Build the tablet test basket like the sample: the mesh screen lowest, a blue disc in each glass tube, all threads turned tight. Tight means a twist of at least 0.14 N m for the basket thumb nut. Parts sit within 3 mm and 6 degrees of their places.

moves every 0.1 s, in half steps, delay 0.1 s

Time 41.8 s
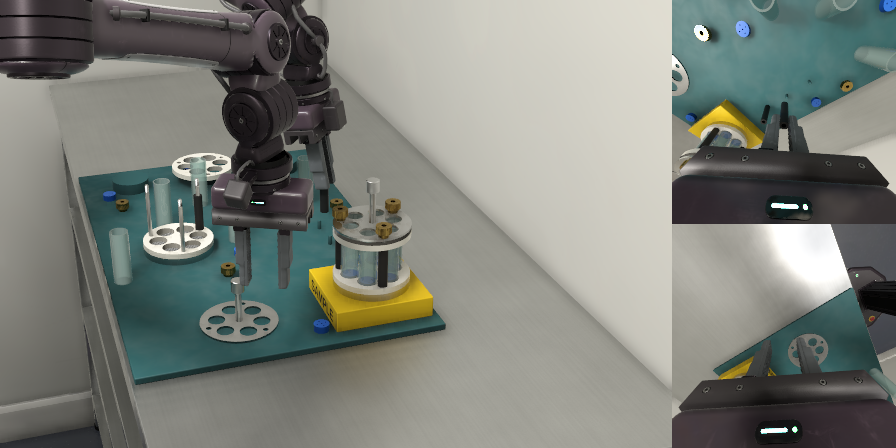C526 R480660528500600500401500516035e434565475 L496660605517598494537500593012e418572642

L402452478e477458553
L395468477e479468546
L392480474e480480539
L392488472e484490532
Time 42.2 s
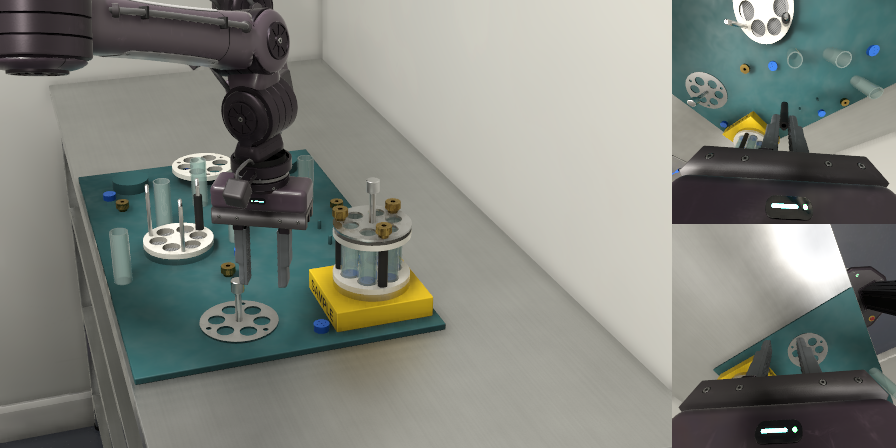C526 R480660528500600500401500516035e434564476 L473649600517598494537499593012e411561658

L397492474e486494526
L406496477e492498518
L418500481e495500510
L440506488
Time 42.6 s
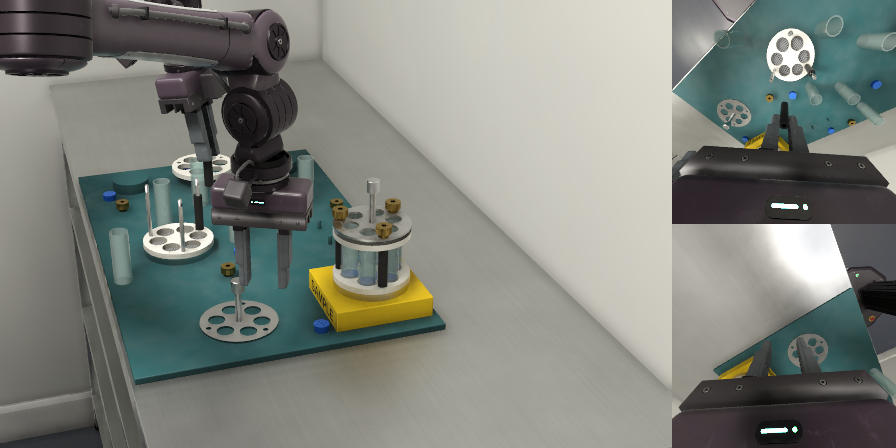C526 R480660528500600500401500516035e434564476 L452647594517598494537500593012e408559662

L467512493
L486512497
hold
hold
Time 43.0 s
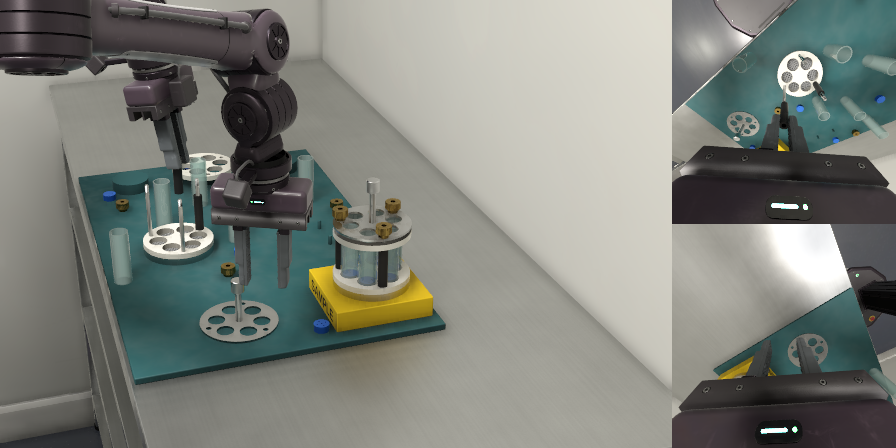C526 R480660528500600500401500516035e434564476 L446649592516598494537500593012e409560663

hold
hold
L496498501
L498498501
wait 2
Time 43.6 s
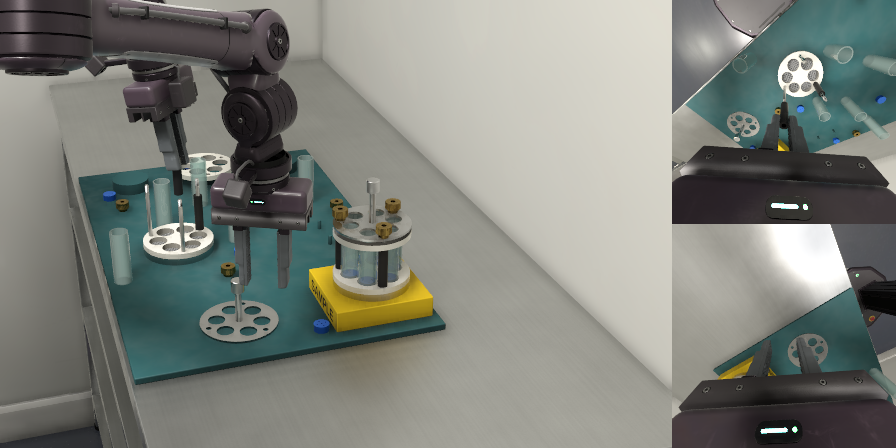C526 R480660528500600500401500516035e434564476 L446649592516598494537500593012e409561663

hold
L498502501
L498508501
L497510503
L497508503
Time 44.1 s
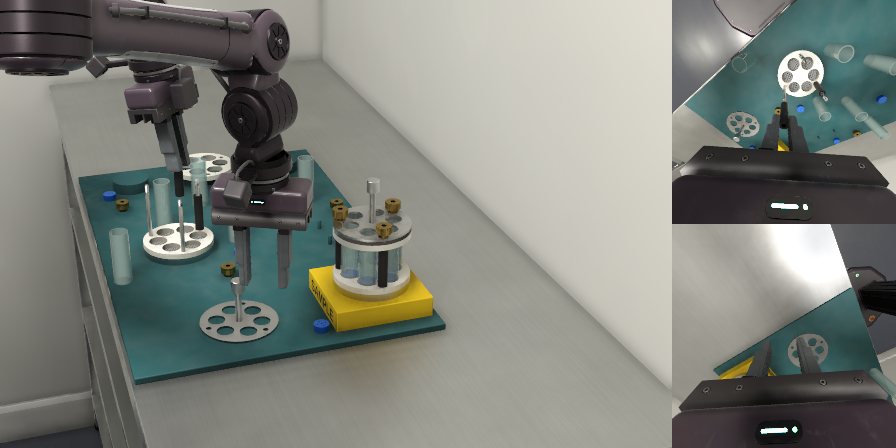C526 R480660528500600500401500516035e434564476 L447650592516598494537500593012e409561662

L496506501
L496508500
hold
hold
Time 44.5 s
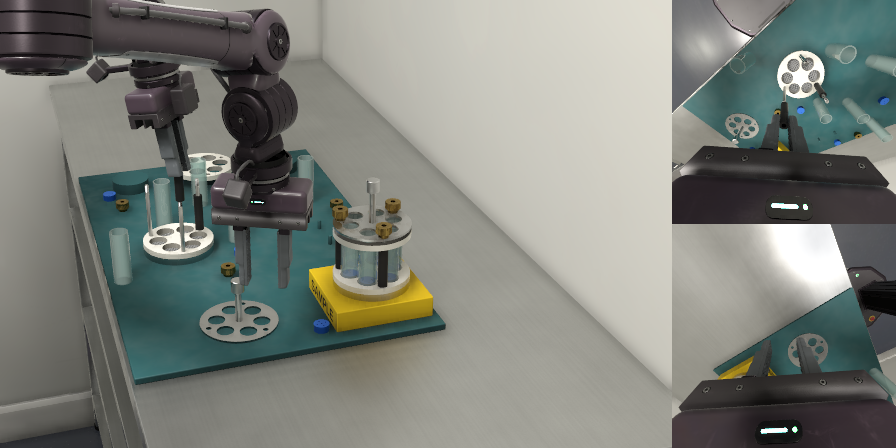C526 R480660528500600500401500516035e434564476 L446653592516598494537500593012e409562662

hold
L499520503
L499540503
L496548501
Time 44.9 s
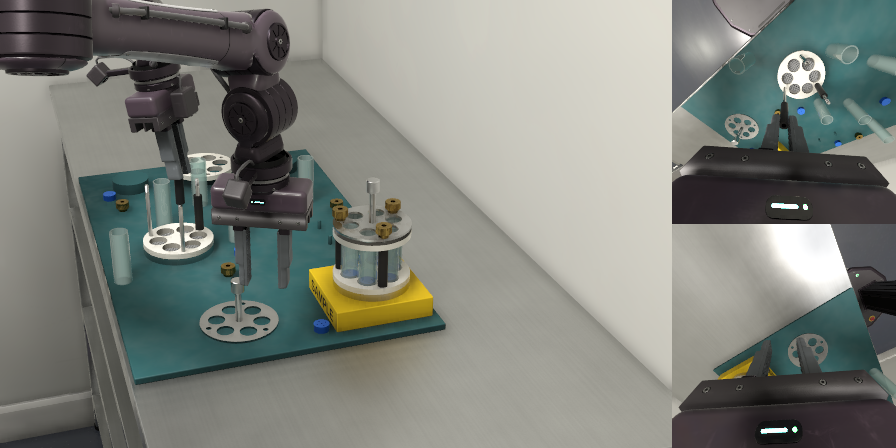C526 R480660528500600500401500516035e434564476 L447656592516598494537500593012e410565662

L496546501e509520490
L496548501
L498544501
L498536501
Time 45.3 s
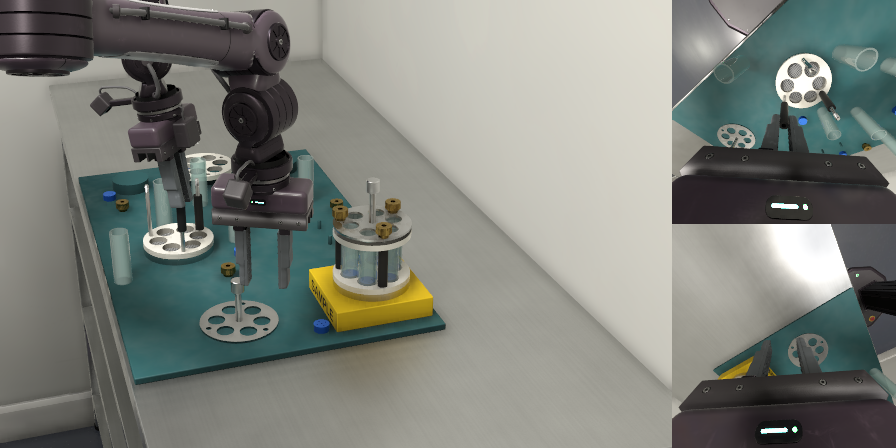C526 R480660528500600500401500516035e434565476 L447667592516598494537500593012e412570661

L496526501
L496514501
L496506501500500500511
hold
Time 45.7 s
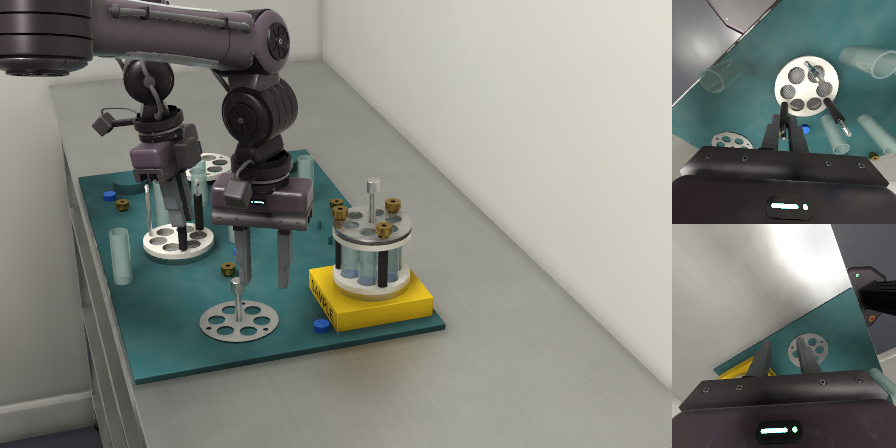C526 R480660528500600500401500516035e434565476 L447672592516598494537500593012e413573660

L498500501
hold
hold
hold
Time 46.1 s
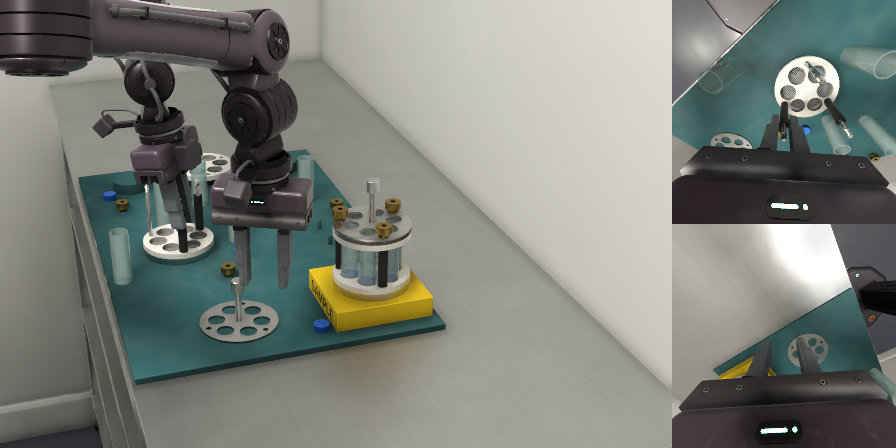C526 R480660528500600500401500516035e434565476 L447672592516598494537500593021e413573660

hold
hold
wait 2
R498484507 L497480503
R502468516499500498490 L497460503500502500512
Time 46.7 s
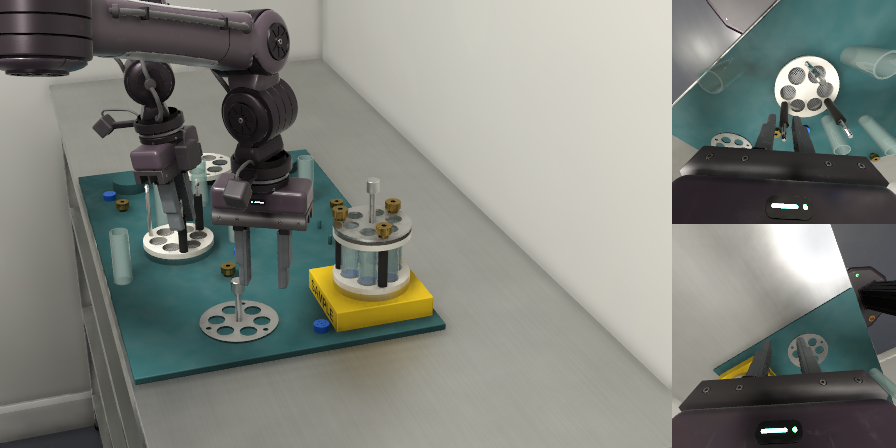C526 R480660528500600500401500516035e434564476 L447672592516598494537500593023e413572660

R511458541 L495436508500504500500
R520460565500502500500 L491426522500508500500e479458523
R529472583 L488450554501518502500e466464547
R532484593500502500500 L480482584501530504500e456484565
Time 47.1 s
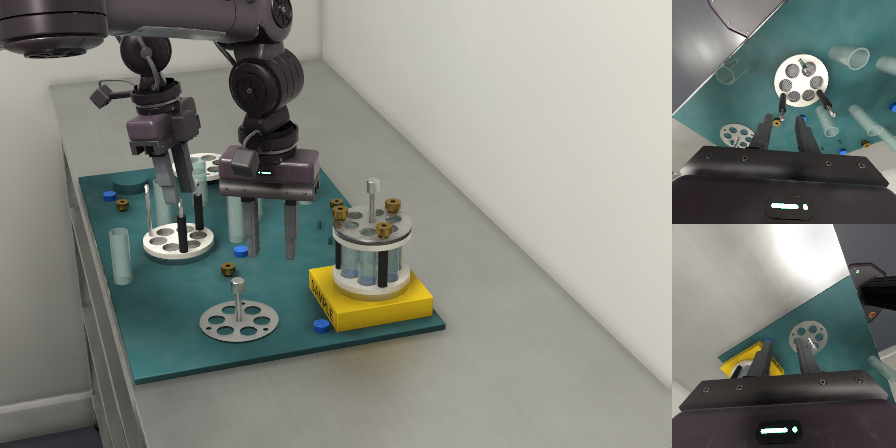C526 R483653536500600499401500516027e438560482 L446660594516598493540500592035e410566664

R533492596 L476498596502534506500e449492570
R532496597502502499500 L476500596502536506500e447492564
R530498593502504499500 L475500594503536503500e445494559
R531498591 L475498594505536502500e443494553
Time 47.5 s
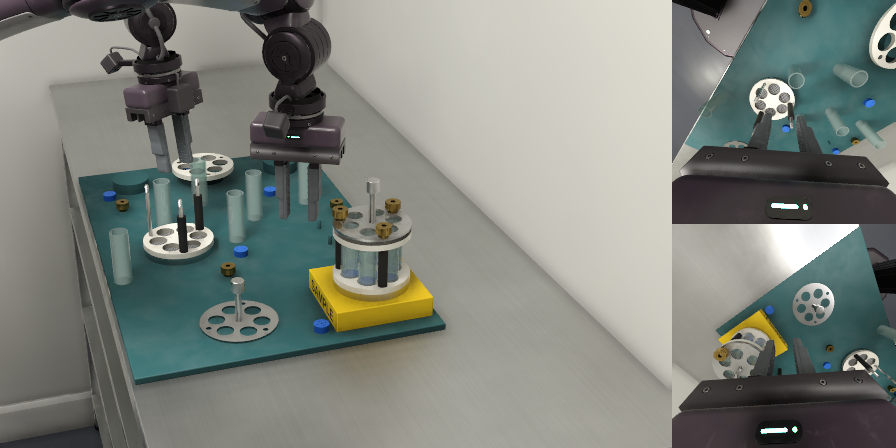C526 R490651557500600499402500518025e447558501 L442658614511599491561500579035e398563679

R531498591499502498500 L475500594506536504500e445496546
R532500593499502498500 L478500596504536505500e445498542
R532508593 L478500598503536503500e444500538
R530520587502502499500 L478500598505536502500e446500533
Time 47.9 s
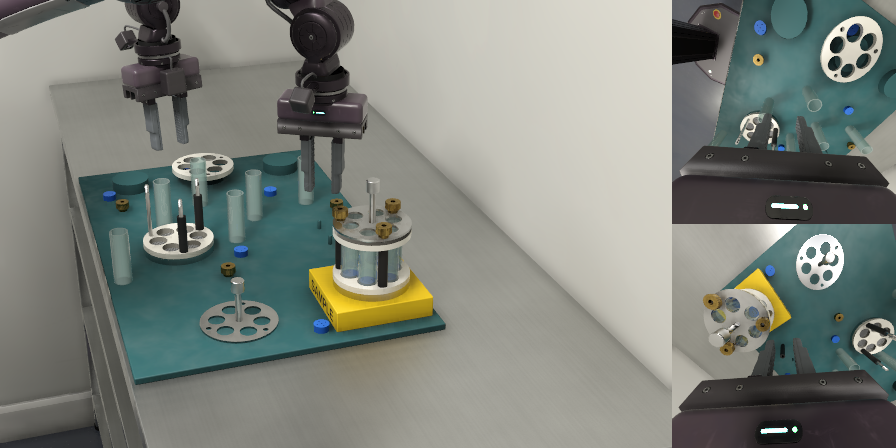C526 R498651577500600499402500520025e451559522 L437658635506600492580500559035e385561690

R522544564 L478498596507536502500e448498528
R515564539 L477498594507536502500e453498522
R509566518 L477498594505536502500e456500519
R504556505499502498500 L479498593505536502500
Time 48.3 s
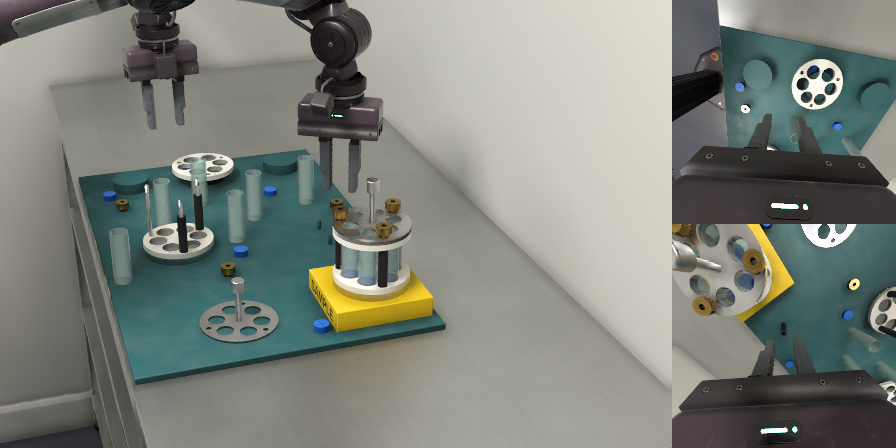C526 R503660593500600500402500521025e452568541 L432658657502600494593500535035e372561697

R499538498 L480498590507534502500
R497524497 L481498586506532500500e465520515
R499510496502500499500 L483500575506528500500e473520512
L485502559504524500500
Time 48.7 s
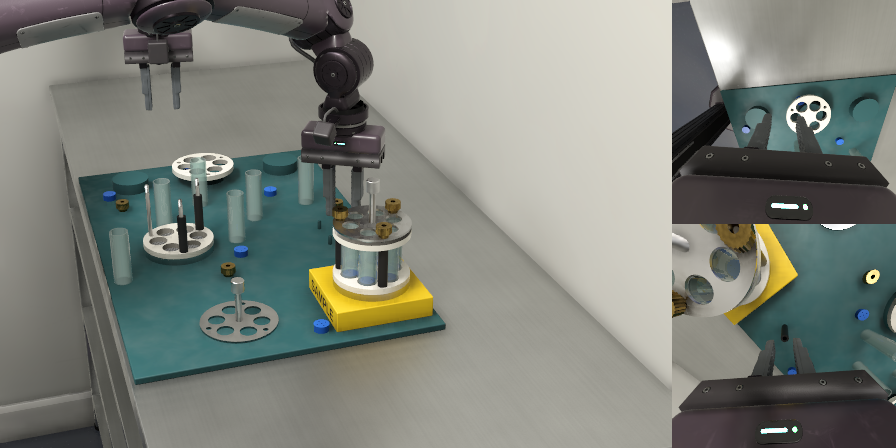C526 R504670594500600499402500522025e452574544 L428658677500600497599500510035e361564701

L492506535504516500500
L495510517502508499500
hold
L497500499
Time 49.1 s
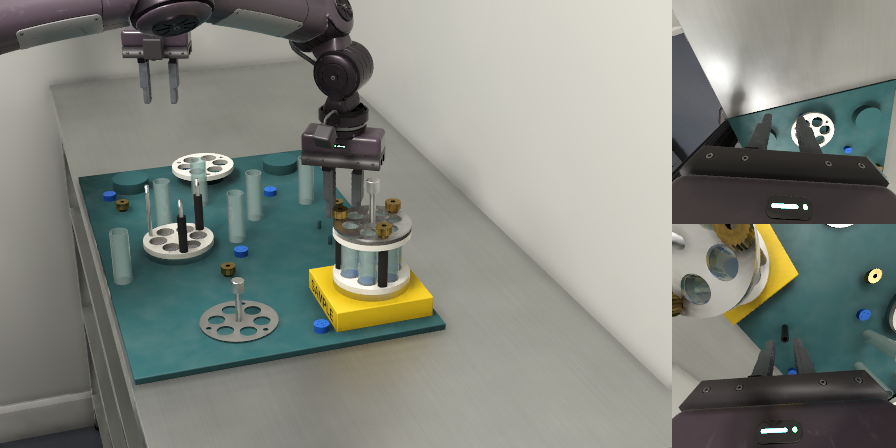C526 R504670594500600500402500522025e452575544 L426660687500600499600500498035e358566703

hold
hold
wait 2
R497498492 L500498494
L502498493
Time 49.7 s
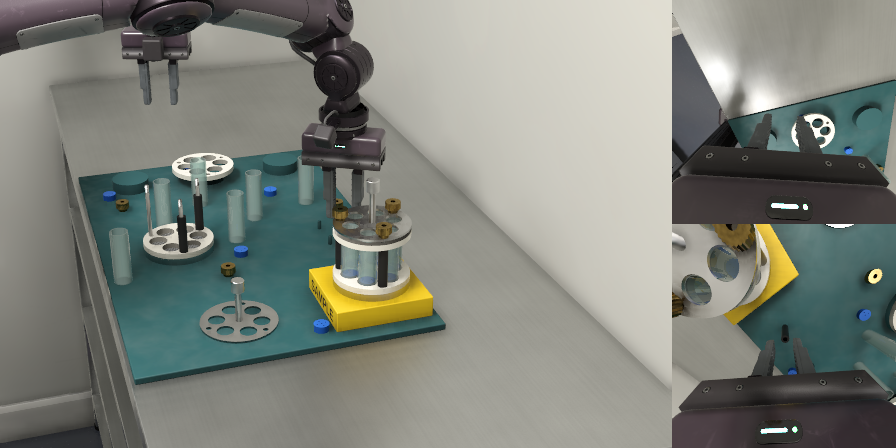C526 R504670594500600500402500522025e452575544 L426660687500600499600500498035e357566703

hold
L499498496
hold
hold
R496510495
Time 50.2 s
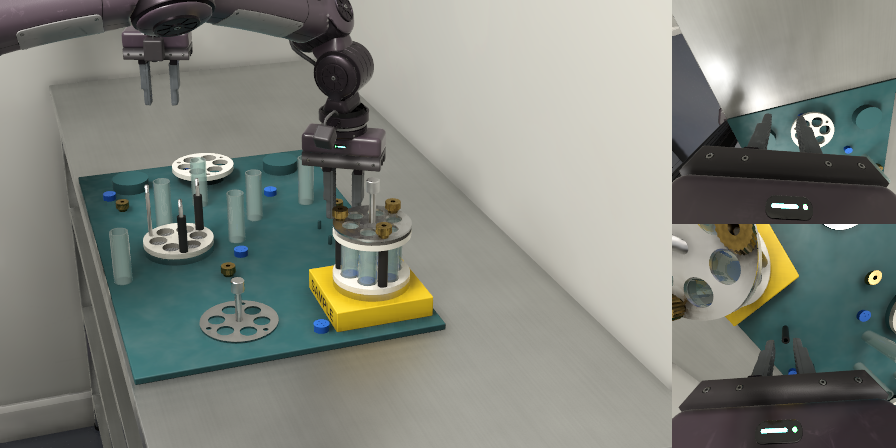C526 R504670594500600500402500522025e452574543 L427660686500600499600500498035e358566702

R494526496
R495532498
R495528498
R497518497
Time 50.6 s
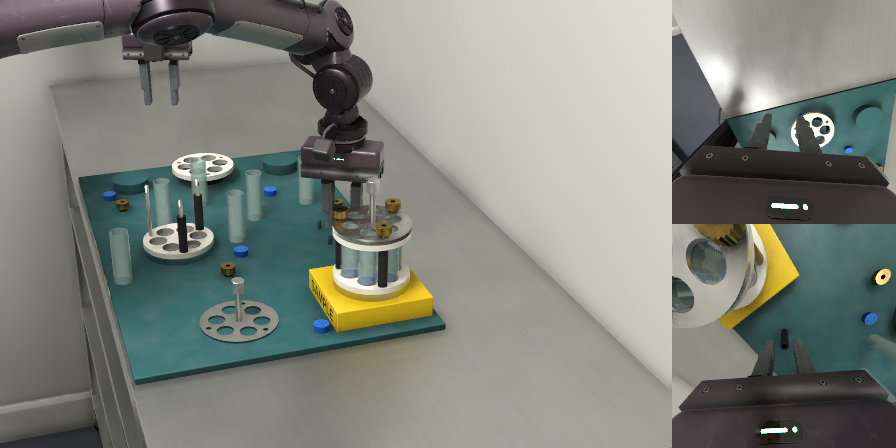C526 R504675594500600500402500522025e453577544 L427660686500600499600500498035e358566702

R497510497
R497504497
hold
hold
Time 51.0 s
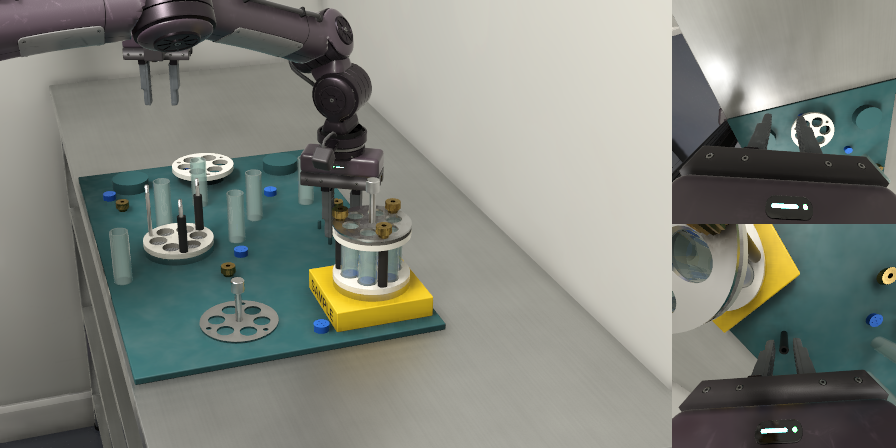C526 R504678594500600500402500522025e453579544 L426660686500600499600500498035e358566702

R499498496500500500482
hold
hold
hold
R496498495
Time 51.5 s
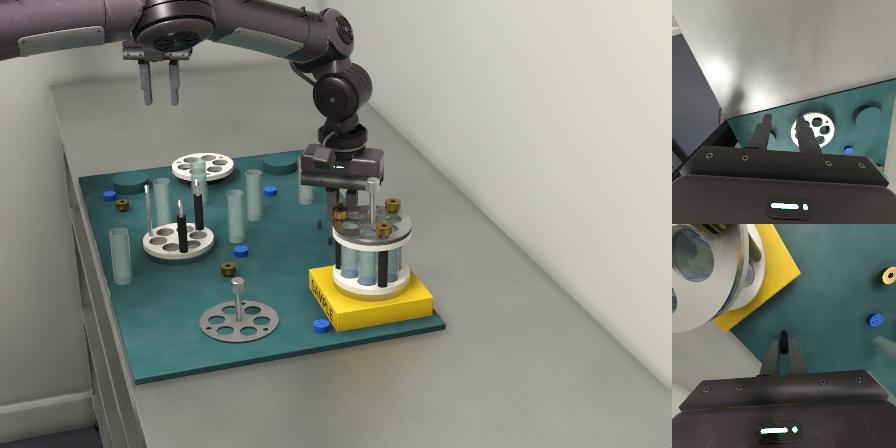C526 R504677594500600500402500521011e453579544 L427660686500600499600500498035e358566702

hold
R496494495500500500496
R499480496
R496460495
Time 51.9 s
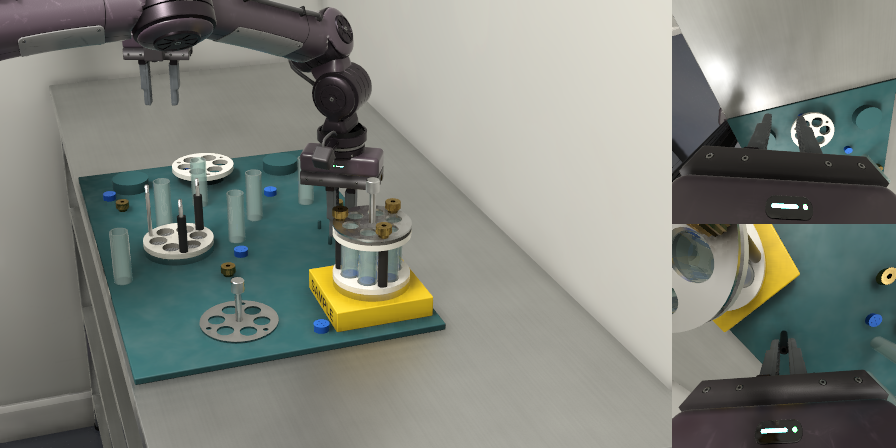C526 R503677594500600500402500521011e453579544 L427660686500600499600500498035e358566702

R489436498
R475418501
R450420503
R430432507
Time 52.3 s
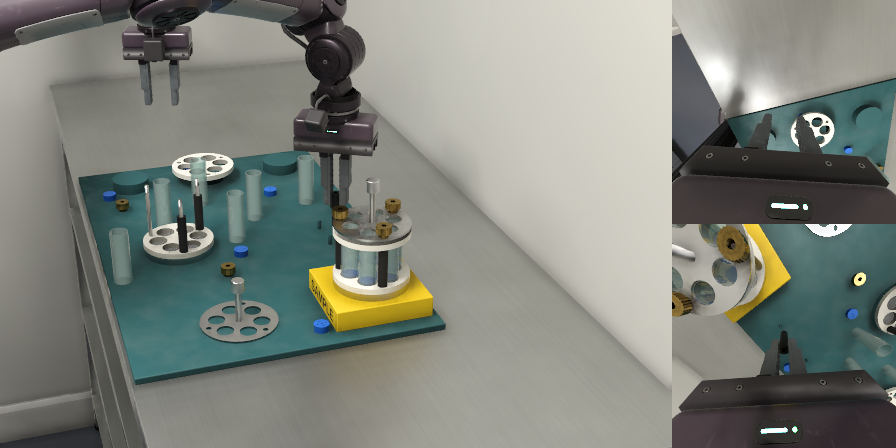C526 R498660595501600500402501522011e452568538 L427660686500600499600500498035e358566702

R416446510
R406460511e494466477
R400472513e492468484
R400480513e489466493
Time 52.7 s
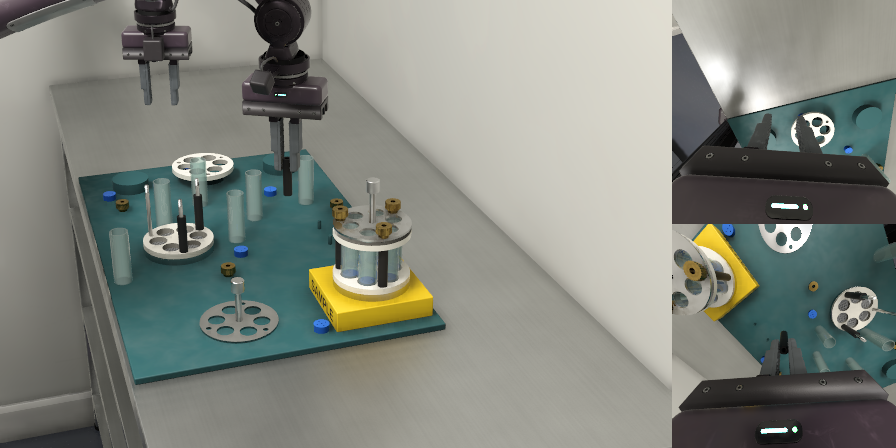C526 R479651598501600500402501521011e451560531 L426660686500600499600500498035e358566702

R399484514e489470500
R398490512e492482503
R398494512e496494508
R399496514e499500513
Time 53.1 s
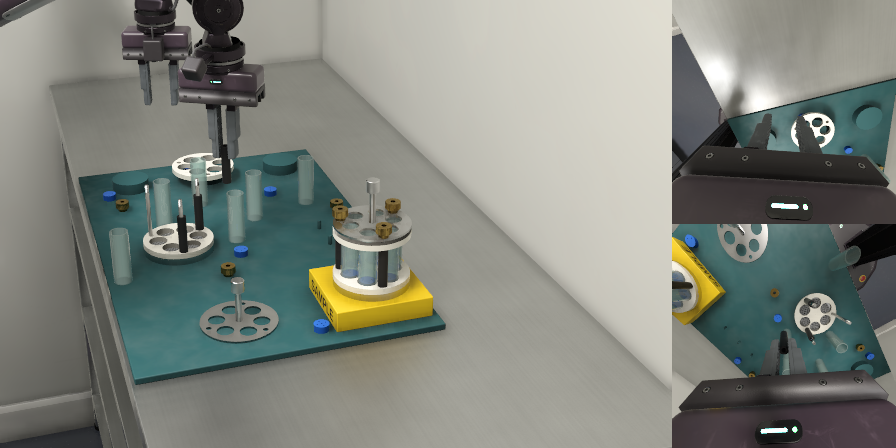C526 R456649601501600500402501522011e449555531 L426660686500600499600500498035e358566702

R402496513e498500518
R409498512e498502524
R422500509e497502527
R441504507e492492524
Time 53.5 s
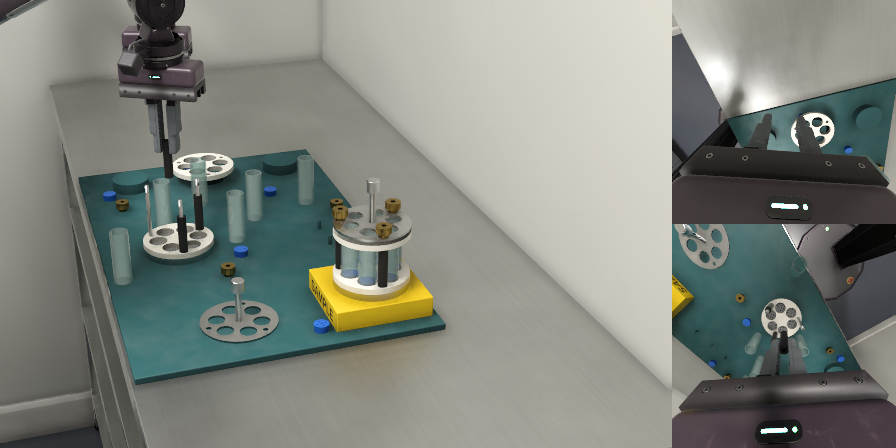C526 R439648604501600499402501521011e449555534 L426660686500600499600500498035e358566702

R465508502e492488518
R485510499e494492513
R495508498
hold
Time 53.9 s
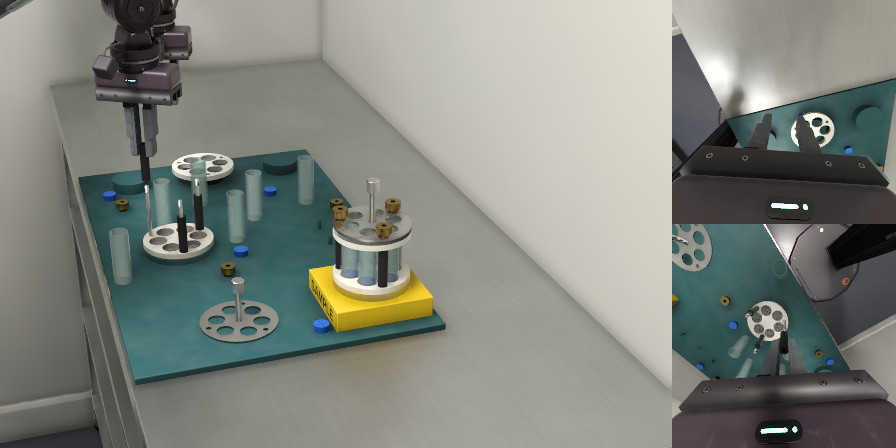C526 R432650605500600499402500521011e447553537 L426660686500600499600500498035e358566702

hold
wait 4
R499498498
hold
hold
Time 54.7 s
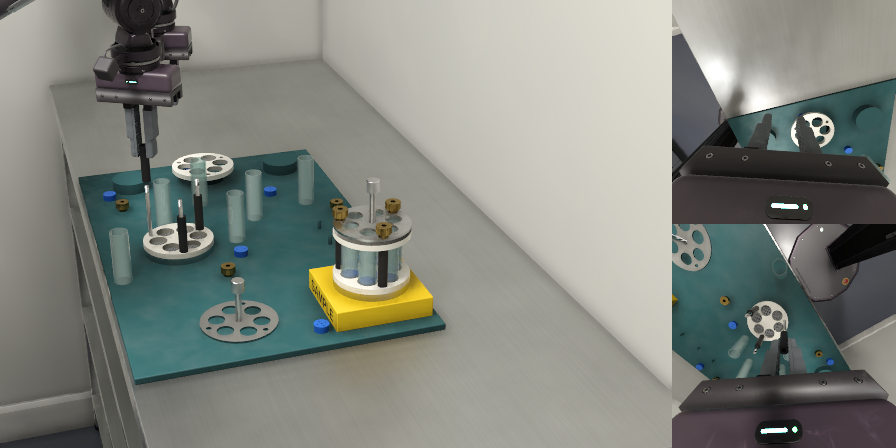C526 R432650605500600499402500521011e447553538 L427660686500600499600500498035e358566702

hold
R499502498
R497506499
R497508499
R497508499
R497508497
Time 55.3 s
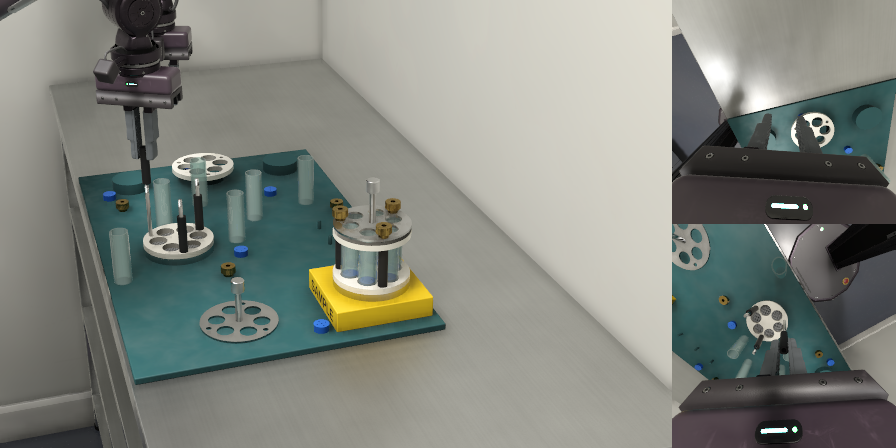C526 R432652605500600499402500521011e448554538 L426660686500600499600500498035e358566702

R499508496
R499504496
hold
hold
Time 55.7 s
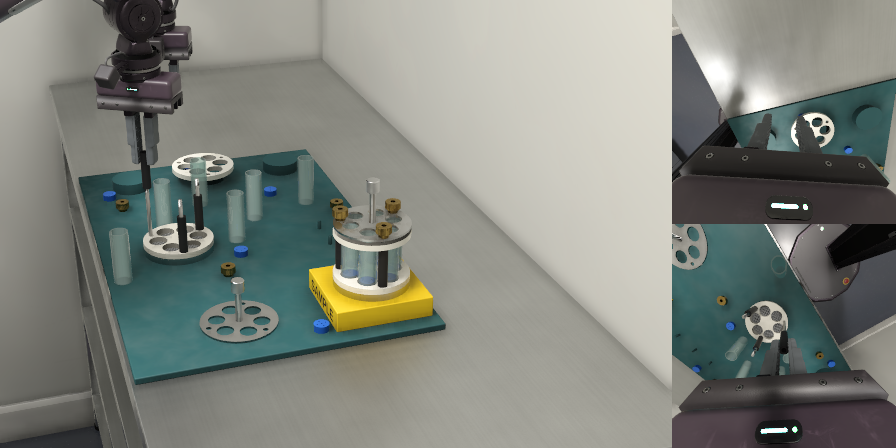C526 R432653605500600500402500521011e448555539 L426660686500600499600500498035e358566702

R499520496
R499540496
R499548498
R499548498
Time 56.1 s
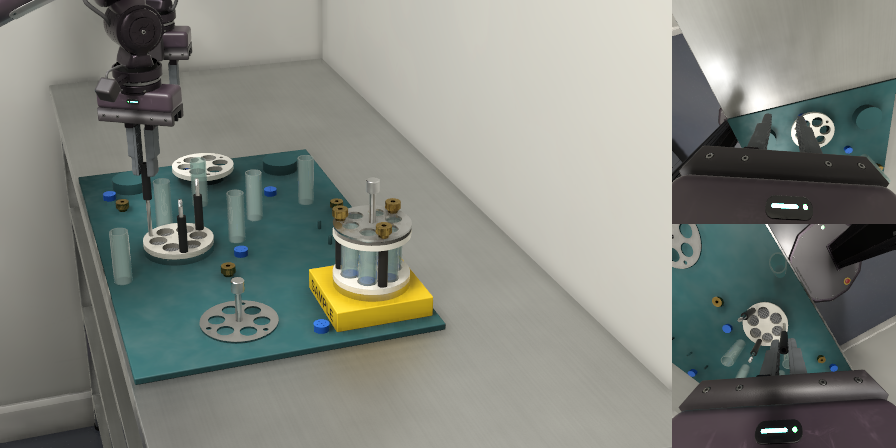C526 R432659605500600499402500521011e449557540 L426660686500600499600500498035e358566702

R499548496e504522516
R499546496
R499536496
R499524496
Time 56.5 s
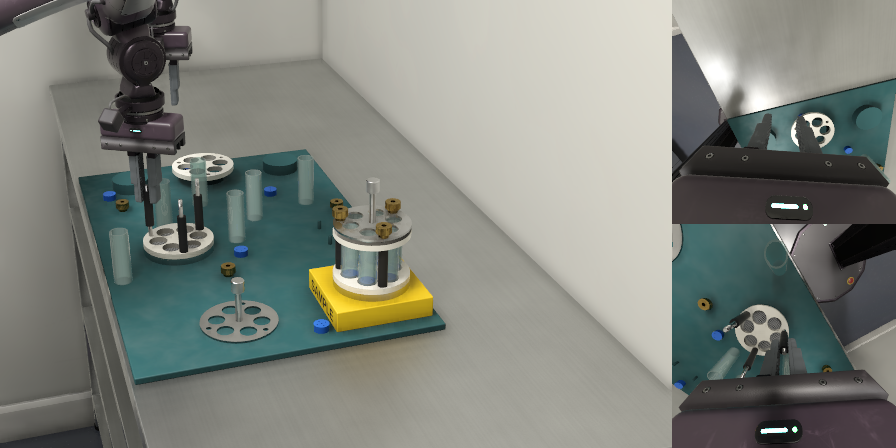C526 R432670605500600499402500521011e450563543 L426660686500600499600500498035e358566702

R499514498
R499508498500498500512
hold
hold
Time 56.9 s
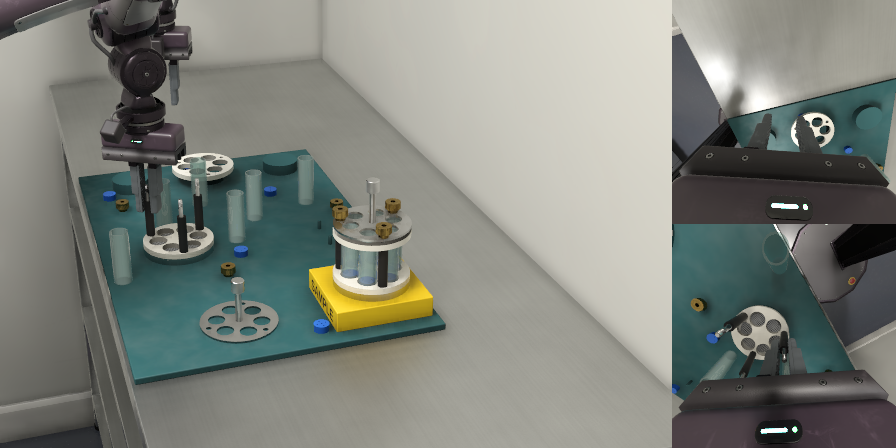C526 R432673605500600499402500521011e450565544 L426660686500600499600500498035e358566702

hold
hold
hold
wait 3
R499482496 L512498485500500500540
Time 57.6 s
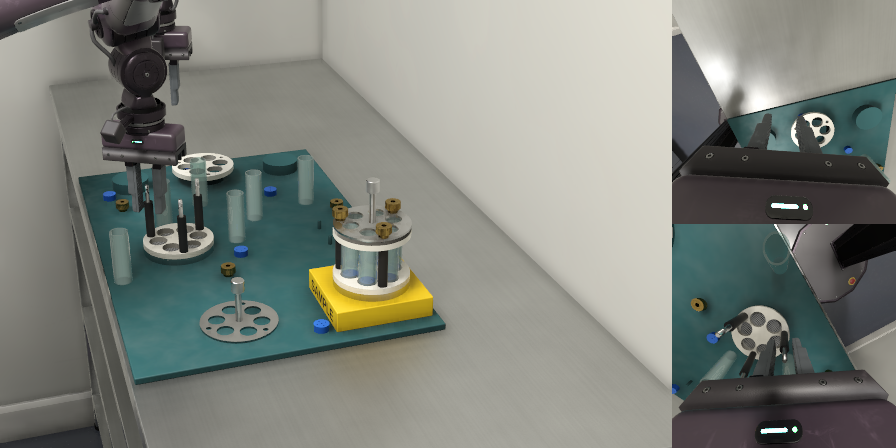C526 R432673605500600499402500521023e450565544 L426660686500600499600500498035e358566702

R499460496 L527498469500500500540
R503436490 L545504449502500499540
R509426479500496500512 L557512436502502499540
R527448452500484500500e496460444 L560528433500502500540
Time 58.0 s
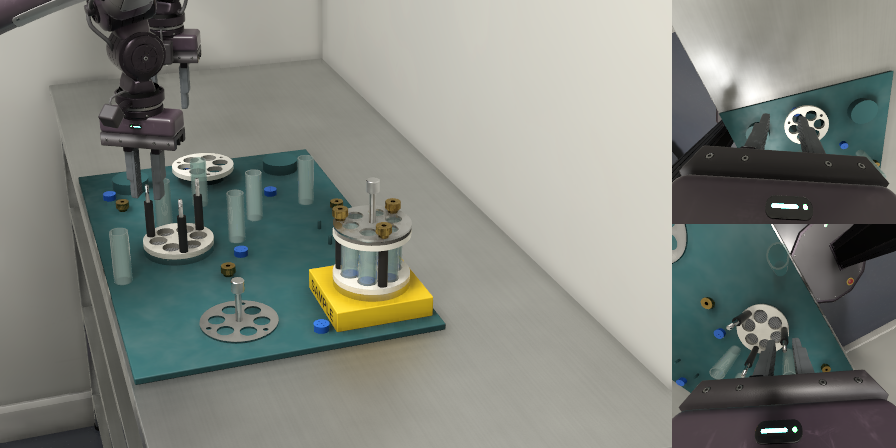C526 R433665605500600499402500521023e450561541 L432661681500600500600500498047e366564700

R544480424500474500500e499472423 L555544441500500500540
R552496410500472500500e500486413 L538552458500500500534e559536480
R551498408500470500500e497492412 L519552476
R550498409500470500500e490492414 L505540492
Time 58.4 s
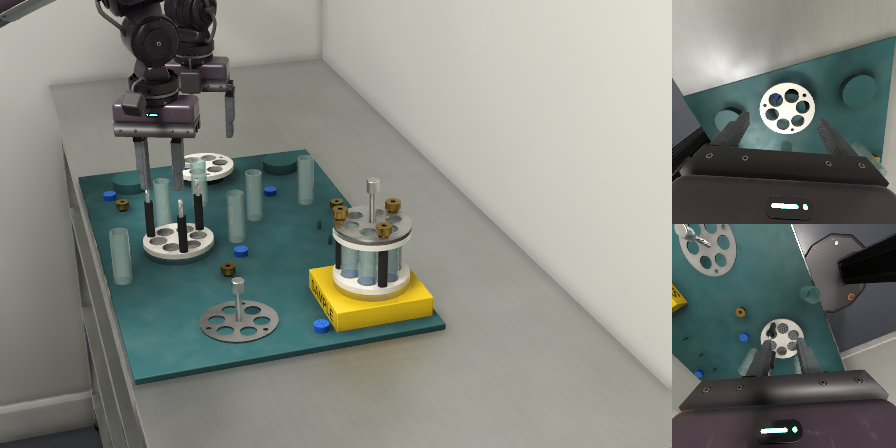C526 R443658588500600500400500502035e449554520 L445671668499600500600501497110e383570694

R550498409500470500500e486496416 L499524498
R551498408500470500500
R553498408500470500500e483520419 L497500499
R554500410500470500500e482528421
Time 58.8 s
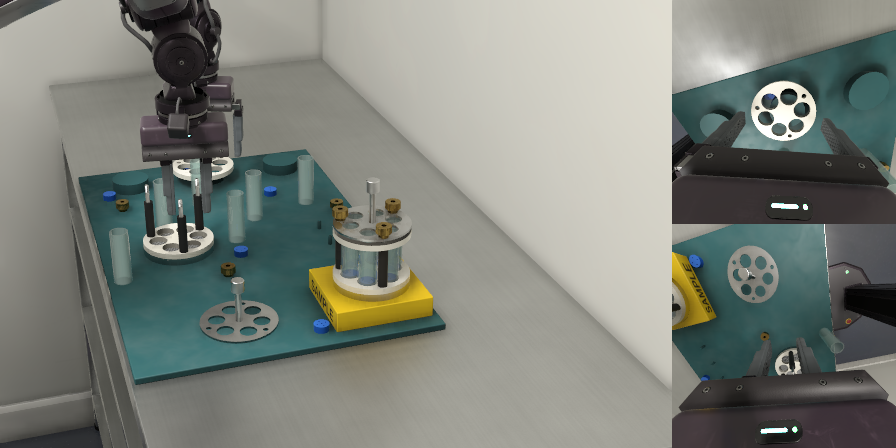C526 R453658571500600500402500482035e446553505 L445676668500600500600500497110e384571693

R554500410500470500500e479534425
R554498410499470498500e476528434
R550500409497470499500
R549498414499472498500
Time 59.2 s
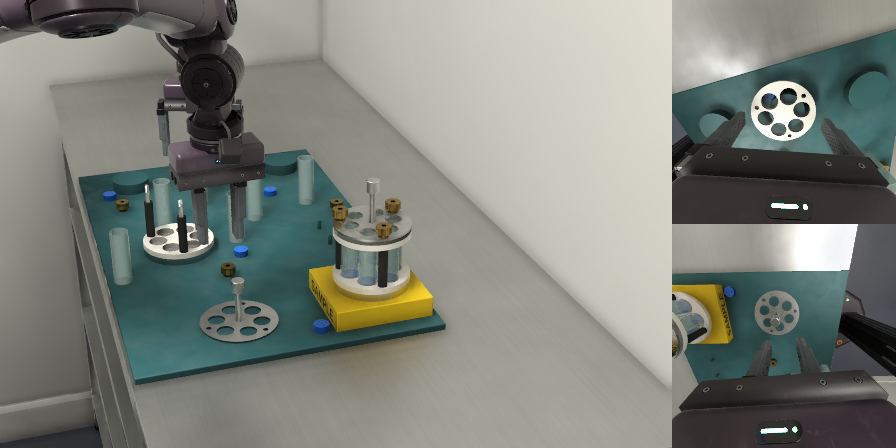C526 R466658551500600500408500460035e441560487 L445676667500600500600500497110e384572694

R547498419500472500500
R541500432500476500500
R533502445497482499500e491518480
R519506465497488499500
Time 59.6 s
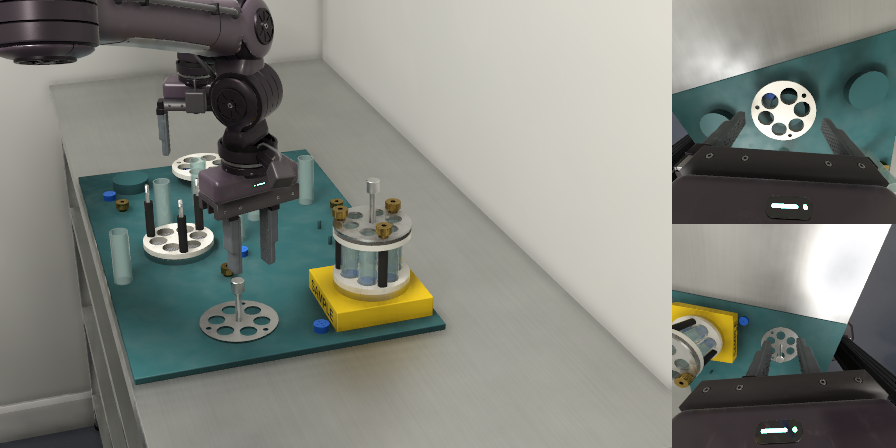C526 R476658533500600501418500442035e435563477 L445676667500600500600500497110e384572694

R508510482
R502506495500498500500
hold
R496498501
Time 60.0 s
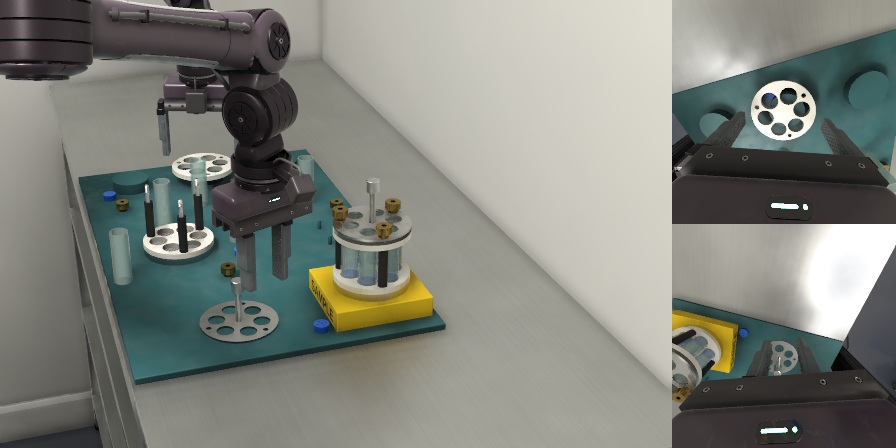C526 R480660528499600500422500438035e434566475 L445676667500600500600500497110e384572694

hold
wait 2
R496498501 L496500501
R495498504 L497500503
hold
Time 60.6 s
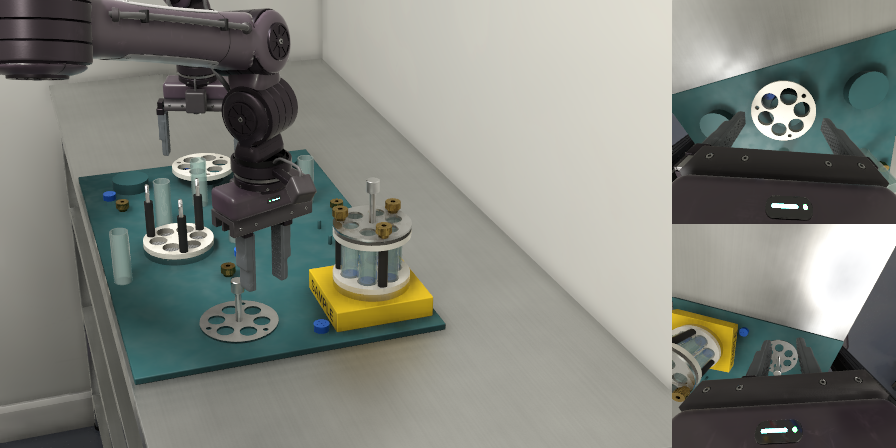C526 R479660529500600500422500438035e434566475 L445676668500600500600500497110e384572694

hold
hold
L496512500
L496524500
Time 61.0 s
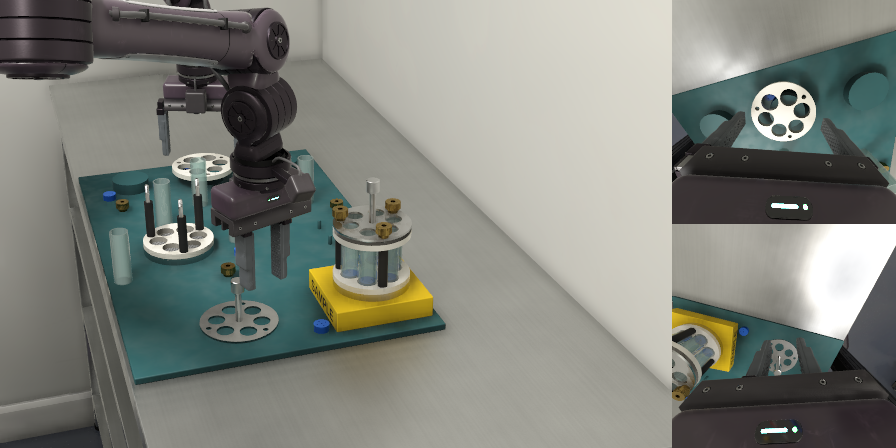C526 R479660529500600500422500438035e434565475 L445677668500600500600500497110e384572694

L498526501
L498522501
L497516499
L496508500
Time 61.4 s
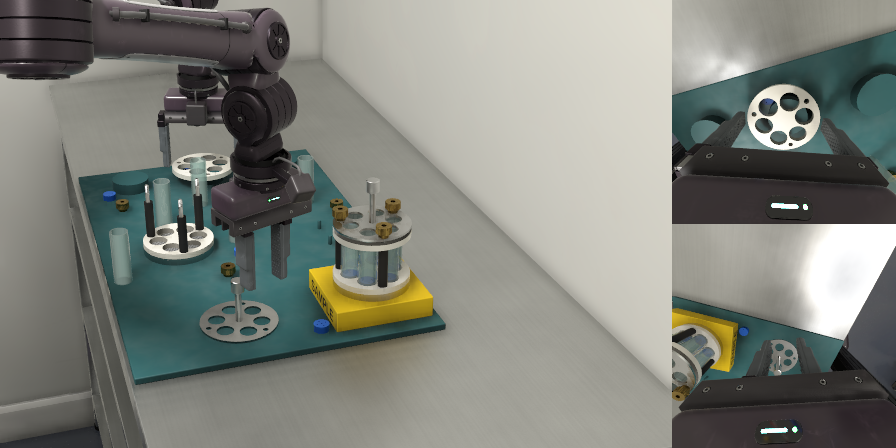C526 R479660529500600500422500438035e434565475 L445682668500600500600500497110e385574693

L498502501
hold
hold
L498498501500500500485
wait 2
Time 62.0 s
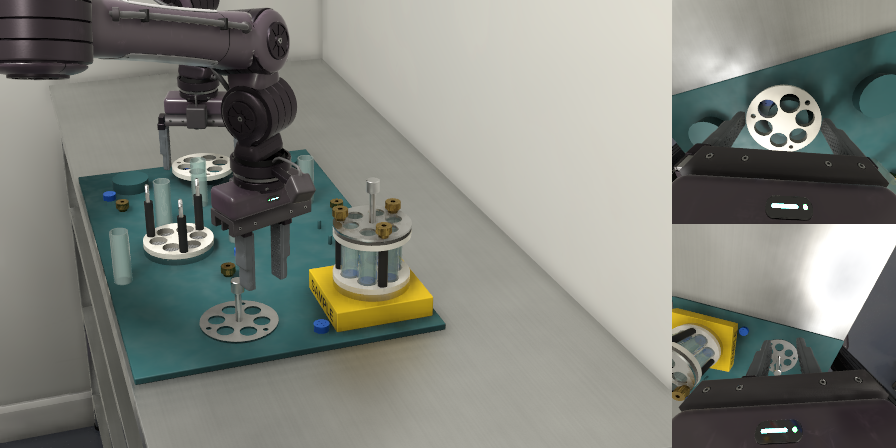C526 R479660529500600500422500438035e434566475 L445683668500600500600500497110e386575693

hold
hold
hold
L497496499499500498491
L497482499
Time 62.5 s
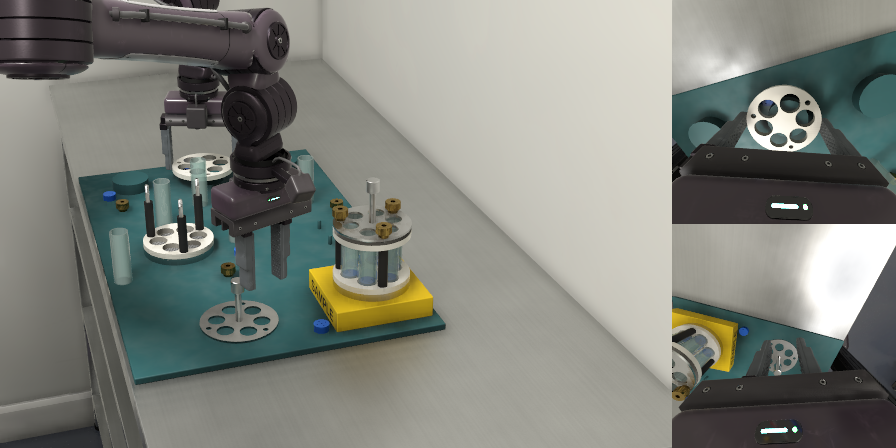C526 R479660529500600500422500438035e434566475 L445683668500600500600500497103e386575693

L497462497
L497436486
L495420470
L495422446
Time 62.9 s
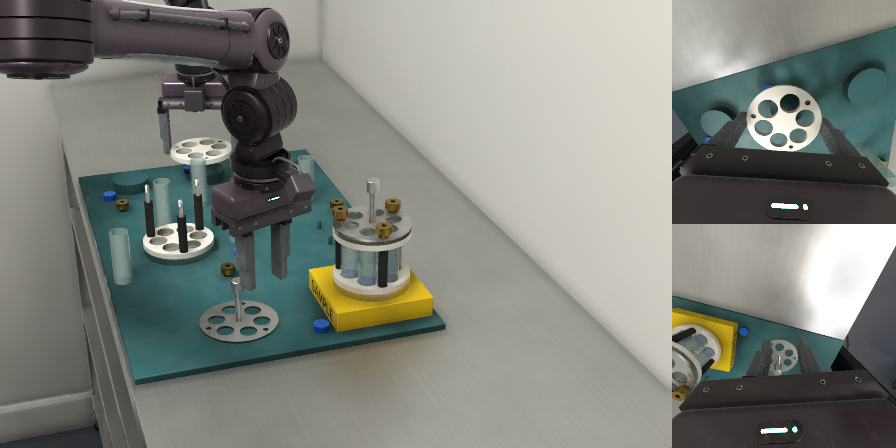C526 R479660529500600500422500438035e434566475 L445672666501600499600499497103e383572694

L494434426e521468477
L495452410e535472468
L494468402
L494482398
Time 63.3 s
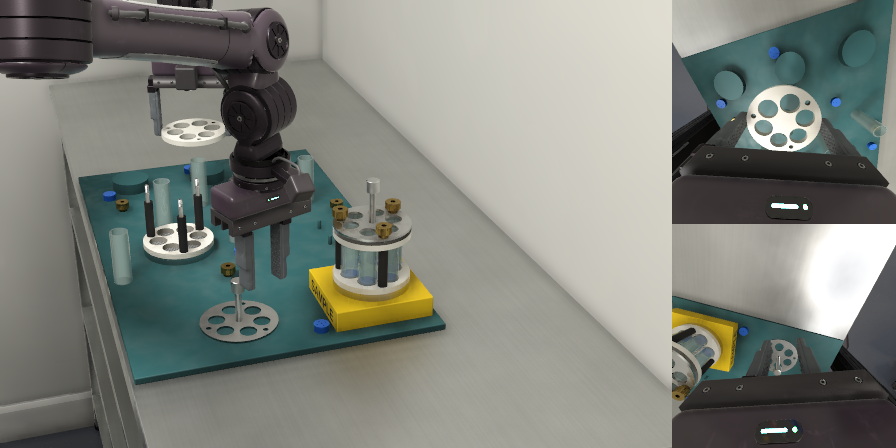C526 R479660529500600500422500438035e434565475 L444660649501600500600499497103e386565690

L494490398
L494494396
L492496398e553496440
L493498400e549484431
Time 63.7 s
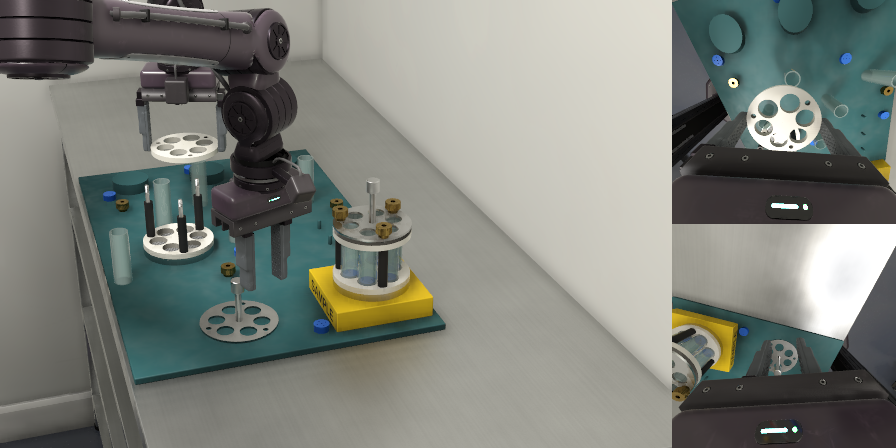C526 R479660529500600500422500438035e434565475 L444658626500600500600500497103e397564681

L493500405e544482428
L494500419e537492437
L495502440
L496506465
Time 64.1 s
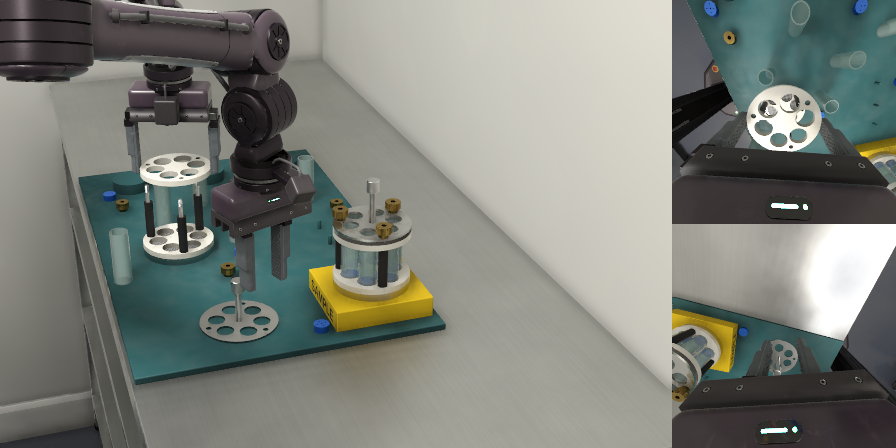C526 R479660528500600500422500438035e434566475 L443658606500600500600500497103e406561667

L497510486
hold
L496502501
hold
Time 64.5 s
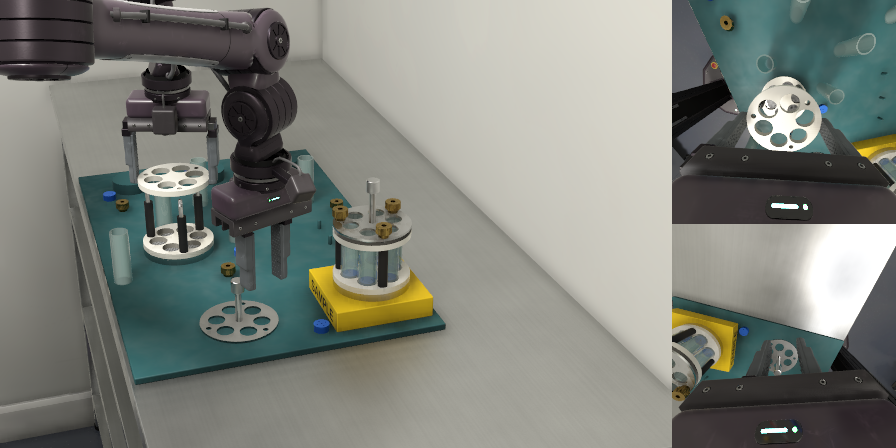C526 R479660529500600500422500438035e434566475 L443660603500600500600500497103e409562663

hold
L498502501
L498506501
L498508501
